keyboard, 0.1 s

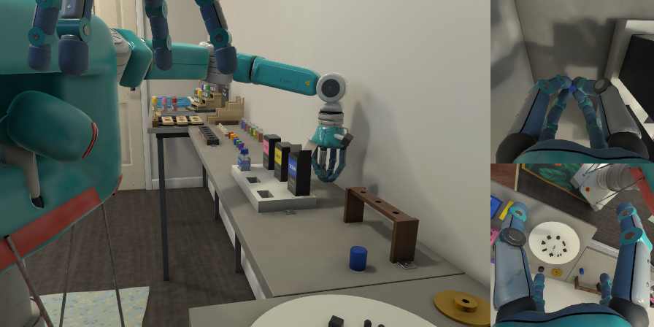R -85 -3 298, 0 100 0, 15 0 99, 126, tips 0 -73 123, 72 0 123, 0 72 123, -72 0 123. L 203 269 918, 0 100 -1, -52 -1 -85, 7, tips 0 11 124, 10 0 124, 0 -10 123, -10 0 124. Base. Camera 321, 0 25 97, 100 -1 0

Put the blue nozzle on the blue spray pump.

L> r22 q4 x7
